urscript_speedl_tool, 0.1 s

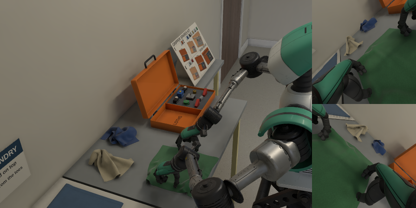R 85 1017 1276, 0 100 0, -95 0 31, 47, tips 15 16 124, 24 77 125, 7 78 125, -10 40 66, -22 39 60. L -13 1019 1076, 0 100 1, 84 0 -54, 47, tips 15 -16 124, 24 -78 126, 6 -78 126, -10 -40 66, -21 -39 60. Base. Camera 1838, -3 51 86, 100 6 0

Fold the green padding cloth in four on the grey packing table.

speedl(in_tool([0.001, 0.002, 0.008, 0.00, 0.00, 0.00]), a=5) # right
rq_move(130) # right
set_thumb([0.000, 0.000, 0.000]) # right
set_index([0.000, 0.000, 0.000]) # right
set_middle([0.000, 0.000, 0.000]) # right
set_ring([0.000, 0.000, 0.000]) # right
set_little([0.000, 0.000, 0.000]) # right
speedl(in_tool([0.002, 0.006, 0.012, 0.00, 0.00, 0.00]), a=5) # left
rq_move(129) # left
set_thumb([0.000, 0.000, 0.000]) # left
set_index([0.000, 0.000, 0.000]) # left
set_middle([0.000, 0.000, 0.000]) # left
set_ring([0.000, 0.000, 0.000]) # left
set_little([0.000, 0.000, 0.000]) # left
set_base([0.000, 0.000, 0.00])
